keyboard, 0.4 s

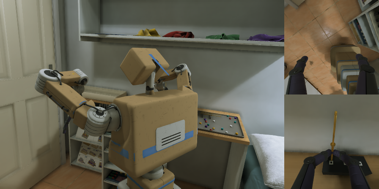R 225 408 1678, 30 47 83, 94 -1 -34, 0, tips 0 -7 146, 0 9 146. L -348 489 1037, 0 100 0, 76 0 65, 126, tips 0 75 146, 0 -74 147. Base. Camera 521, 1 25 97, 100 -5 0

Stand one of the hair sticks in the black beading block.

R> f13
